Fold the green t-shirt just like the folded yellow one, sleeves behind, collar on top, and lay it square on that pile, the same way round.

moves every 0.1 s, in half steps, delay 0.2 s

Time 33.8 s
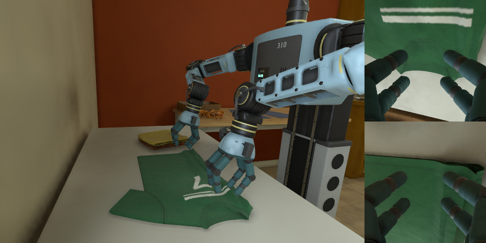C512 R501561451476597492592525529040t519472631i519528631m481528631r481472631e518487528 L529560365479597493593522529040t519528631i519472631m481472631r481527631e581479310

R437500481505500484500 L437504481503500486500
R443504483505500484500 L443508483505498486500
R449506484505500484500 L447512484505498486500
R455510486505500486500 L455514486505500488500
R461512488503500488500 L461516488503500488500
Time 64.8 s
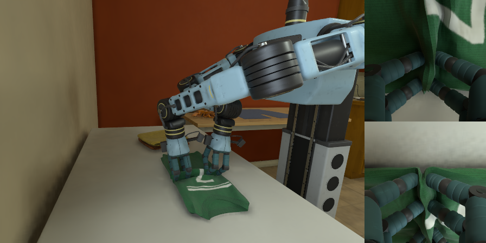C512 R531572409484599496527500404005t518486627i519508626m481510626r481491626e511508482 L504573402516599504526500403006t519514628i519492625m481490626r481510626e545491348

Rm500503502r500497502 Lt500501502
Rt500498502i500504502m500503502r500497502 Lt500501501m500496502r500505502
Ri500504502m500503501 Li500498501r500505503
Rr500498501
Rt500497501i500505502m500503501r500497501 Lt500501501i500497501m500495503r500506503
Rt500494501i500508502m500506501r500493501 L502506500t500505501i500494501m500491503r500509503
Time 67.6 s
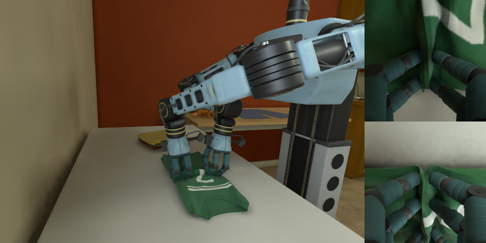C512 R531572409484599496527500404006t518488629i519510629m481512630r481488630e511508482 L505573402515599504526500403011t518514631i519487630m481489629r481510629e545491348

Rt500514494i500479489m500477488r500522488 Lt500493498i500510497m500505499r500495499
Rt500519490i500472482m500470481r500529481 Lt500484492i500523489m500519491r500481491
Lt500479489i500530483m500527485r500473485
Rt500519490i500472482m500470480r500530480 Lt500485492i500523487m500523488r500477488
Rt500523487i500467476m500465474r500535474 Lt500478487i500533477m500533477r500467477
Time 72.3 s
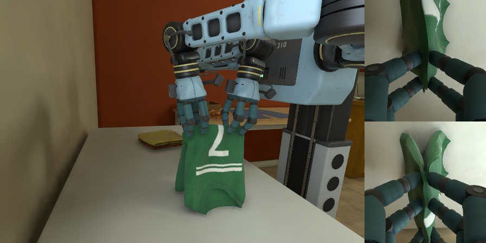C512 R539527382482598495526500404003t519489629i519508628m481510629r481491629e511480451 L512527375518598505527500404001t518509629i519492629m481492629r481509629e560469322

R502468500e498470500 L502468500
R502470502 L502470502
R502474502 L502474502
R502476502e498480500 L502476504
R502484502e500482502
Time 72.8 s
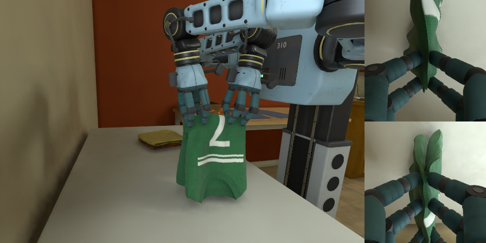C512 R539520382482598495526500403003t519489629i519508628m481510629r481491629e511475451 L512520374518598505527500404001t518509629i519492629m481492629r481509629e561467322

Re500486500 L502492502
hold
hold
hold
hold
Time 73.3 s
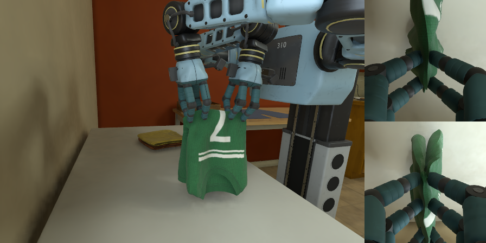C512 R539519382482598495526500403003t519489629i519508628m481510629r481491629e511472451 L512519374518598505527500404001t518509629i519492629m481492629r481509629e561466322

L502498504
hold
R500498504 L502498506
L500498506
hold
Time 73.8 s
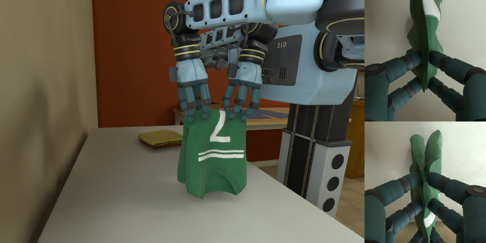C512 R539519382482598495526500403003t519489629i519508628m481510629r481491629e511472451 L512519374519598505527500404001t518509629i519492629m481492629r481509629e561466322

hold
hold
hold
hold
hold
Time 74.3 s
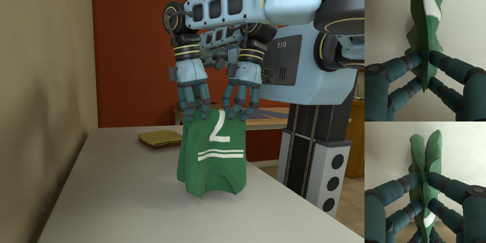C512 R539519382482598495526500403003t519489629i519508628m481510629r481491629e511472451 L512518375519598505527500404001t518509629i519492629m481492629r481509629e560466323

hold
hold
hold
R501496514498494500500 L502496508498496502500
R497494524496488500500 L501494512498490502500
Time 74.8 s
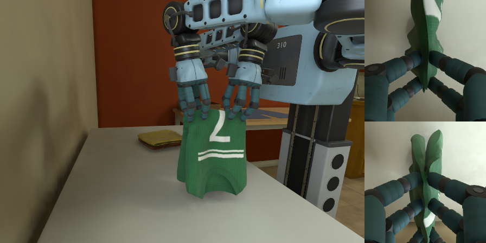C512 R539519382482598495526500403003t519489629i519508628m481510629r481491629e511472451 L512518375519598505527500404001t518509629i519492629m481492629r481509629e560466323

R496490534496482498500 L501490518496486502500
R494490540496480498500 L499490520496482500500
R492488542498480498500 L499488522496480498500
R492488542498478498500 L499488522496478498500
R492488544496476498500 L501488524496476498500e489484515
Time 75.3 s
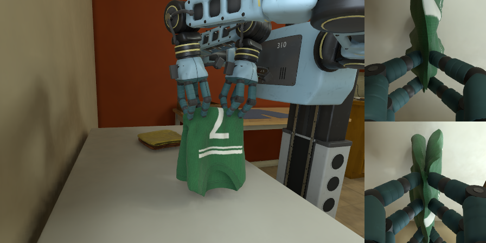C512 R538517388484598491537497407003t519489629i519508628m481510629r481491629e508473458 L512517377517598505536498407001t518509629i519492629m481492629r481509629e559465324

R490488547496476498500r500535474 L503488526496476498500e489486515
R490488551496474498500 L503486528496474498500
R490488553496474498500 L503486530496474498500
R490488553496472498500 L505486530496472496500
R489490555496470498500 L505488530496470496500
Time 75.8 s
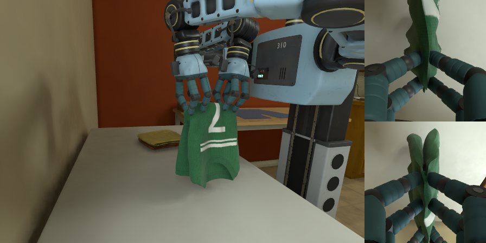C512 R535515397487598485552494415002t519490628i519508628m481510629r481492629e504474470 L512515382518598505552495415001t518509629i519492629m481492629r481509629e557463327

R489488555498468496500 L507488530496468496500
R489488555498468496500 L510488532496468496500
R489488555498468496500 L512488531496468496500
R491490557496468496500 L514488533496468496500
R491490557496466494500 L514488533496466494500
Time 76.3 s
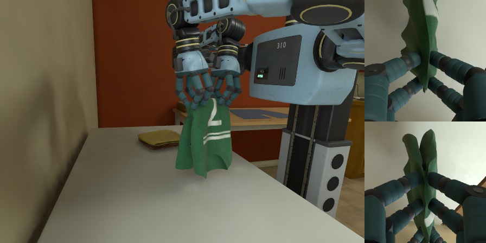C512 R533512409494598479571489431002t519490628i519508628m481510629r481492629e502476485 L513512389520598506571490430001t518509629i519492629m481492629r481509629e555461330

R489490557496466494500 L516490535496466494500
R489490555498466494500 L518490535496466494500e493486514
R491490555498464494500 L520490535498466494500
R490492553498464494500 L522490535498464494500
R492492552498464494500 L522492537498464494500
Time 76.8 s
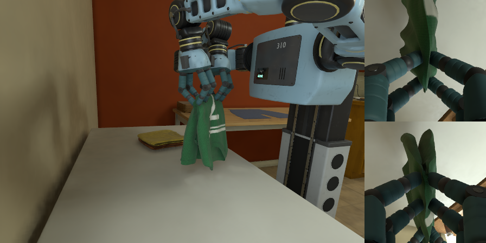C512 R530510420503597476584485448002t519490628i519508629m481510630r481492629e504479501 L516510396522597508584485448001t518509629i519492629m481492629r481509629e553459332

R490492551498464494500 L524492537498464494500
R492494550500464494500e523498557 L526492537498464494500
R492494548500464494500e523502553 L526492537498464494500
R494494548500464494500e524498549 L528494537500464494500
R496494546500466494500e522504543 L530496537500466492500
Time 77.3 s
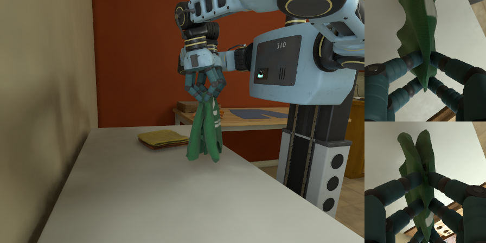C512 R528509430514596477594480472002t519491628i519508629m481510630r481492629e509480514 L520509404523597512594481472001t518509629i519492629m481492629r481509629e552457335

R496496544500466494500 L530496539500466492500
R498498542500466494500 L530496539500466492500
R498496540500466494500t499522487 L530494539500466494500i500535473
R498496538500466494500 L532496537500466494500
R500496536502468494500 L534496536502468494500
